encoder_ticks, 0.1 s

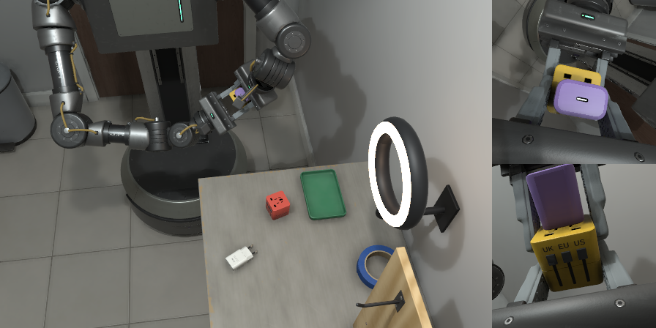R joints 50 3 -88 91 14 28 -86, 373 233 987, -18 86 47, 72 44 -53, 49. L joints 136 -16 144 113 69 51 -37, 397 218 1006, -44 -30 -85, -72 -45 53, 50. Torso joints 653. Camera 1277 119 1948, -58 7 -82, 12 99 0
2615,2088,1047,3089,2205,2369,1070,49,3596,1867,3687,3337,2834,2625,1628,50,653

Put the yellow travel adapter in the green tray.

2615,2088,1047,3090,2205,2369,1070,39,3596,1867,3687,3337,2833,2625,1627,40,653
